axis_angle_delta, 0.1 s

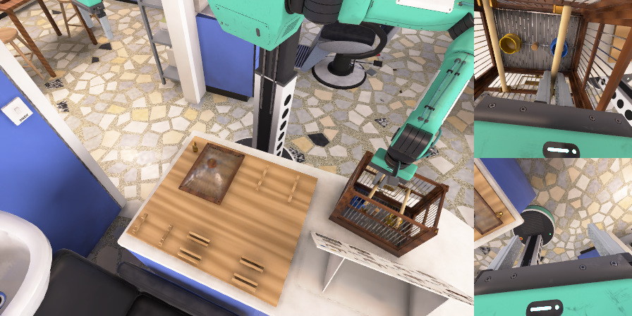R 475 -348 468, 0 0 -100, 0 -100 0, 110. L 220 639 183, -1 1 -100, 1 -100 -1, 9. Base. Camera 840 585 930, -44 -39 -81, -65 76 -2

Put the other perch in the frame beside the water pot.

right position: 0.0 0.0 0.0
left position: 0.1 -0.2 -1.0; rotation: -0.01 0.01 1.00 4.5; gripper: 0.0
base: 0.0 0.0 0.0
